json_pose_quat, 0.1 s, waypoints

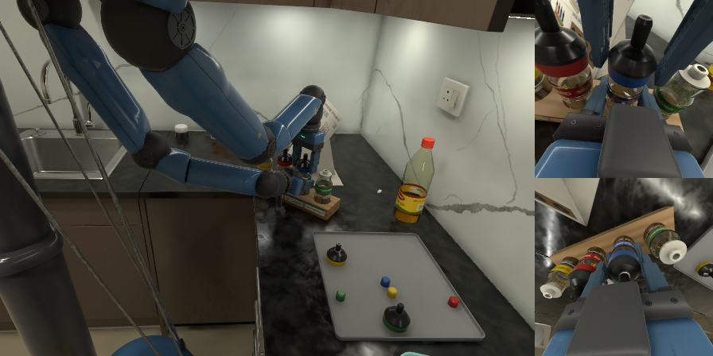R 638 -65 140, 0 0 -100, -3 -100 0, 62. L 638 -65 81, 93 14 -34, 15 -99 0, 53. Base. Camera -138 -650 616, 63 61 -48, 71 -70 5
{"right": {"position": [0.638, -0.065, 0.140], "rotation": [0.001, 1.000, -0.015, 0.000], "gripper": 0.062}, "left": {"position": [0.638, -0.065, 0.081], "rotation": [0.042, -0.817, -0.060, -0.571], "gripper": 0.053}, "base": [0.000, 0.000, 0.000]}

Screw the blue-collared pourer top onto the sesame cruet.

{"right": {"rotation": [0.002, 0.942, 0.336, -0.002]}, "left": {"position": [0.637, -0.065, 0.082], "rotation": [0.045, -0.818, -0.058, -0.571], "gripper": 0.043}}
